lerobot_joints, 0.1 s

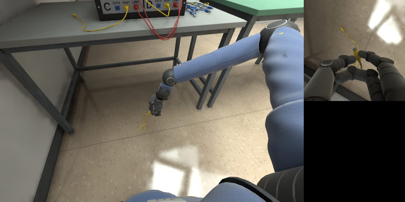R joints 96 42 -124 115 -43 -19 -38, 719 -164 275, 28 20 -94, -93 -18 -31, 0, tips 0 -6 169, 15 19 177, -15 -25 119. Torso joints 200. Base. Head -14 46. Camera 132 -23 1016, 67 -16 -73, -24 -97 0
{"j1.pos": 95.8, "j2.pos": 42.3, "j3.pos": -124.3, "j4.pos": 114.8, "j5.pos": -42.8, "j6.pos": -19.0, "j7.pos": -37.6, "grip.pos": 0, "thumb_x.pos": 0.0, "thumb_y.pos": -5.9, "thumb_z.pos": 169.4, "index_x.pos": 15.2, "index_y.pos": 19.1, "index_z.pos": 176.7, "middle_x.pos": -15.2, "middle_y.pos": -25.1, "middle_z.pos": 118.7, "t1.pos": 200.2, "forward.pos": 0.0, "left.pos": 0.0, "turn_left.pos": 0.0, "pan.pos": -13.7, "tilt.pos": 46.2}

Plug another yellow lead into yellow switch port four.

{"j1.pos": 97.4, "j2.pos": 42.5, "j3.pos": -125.1, "j4.pos": 118.3, "j5.pos": -43.9, "j6.pos": -23.7, "j7.pos": -47.3, "grip.pos": 0, "thumb_x.pos": 0.0, "thumb_y.pos": 8.9, "thumb_z.pos": 159.6, "index_x.pos": 15.2, "index_y.pos": 0.0, "index_z.pos": 169.6, "middle_x.pos": -15.2, "middle_y.pos": -25.2, "middle_z.pos": 118.7, "t1.pos": 202.2, "forward.pos": 0.0, "left.pos": -0.1, "turn_left.pos": 0.0, "pan.pos": -13.6, "tilt.pos": 46.2}
